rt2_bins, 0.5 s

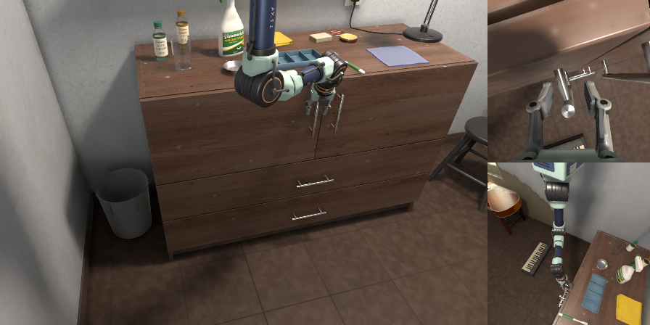R -236 267 740, -41 9 -91, 20 98 0, 46. Base. Camera 817 -235 1392, -77 17 -62, 21 98 1

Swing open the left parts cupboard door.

0 128 128 128 128 128 128 235 128 128 128
